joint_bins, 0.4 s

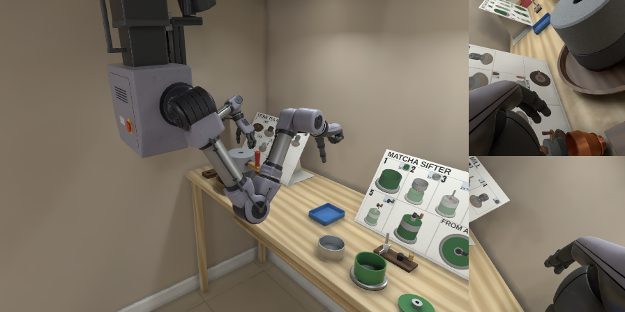R joints 18 13 129 20 -87 -10, 544 -280 288, 39 -4 -92, 87 35 36, 96, tips 15 -11 123, 26 104 125, 5 104 125, -11 40 66, -27 38 60. L joints 39 16 75 43 -102 -76, 598 324 130, 9 14 -99, -20 97 12, 78, tips 15 0 125, 25 -93 126, 5 -93 125, -11 -40 66, -27 -38 60. Torso joints 578. Base. Camera -328 -978 688, 51 78 -36, 83 -56 -3

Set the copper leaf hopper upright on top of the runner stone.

128 128 128 128 128 128 255 128 128 128 128 128 128 128 128 128 128 128 128 128 128 128 134 125 97 127 132 97 206 128 128 128 128 128 128 128 128 128 128 128 128 128 128 128 128 128 128 128
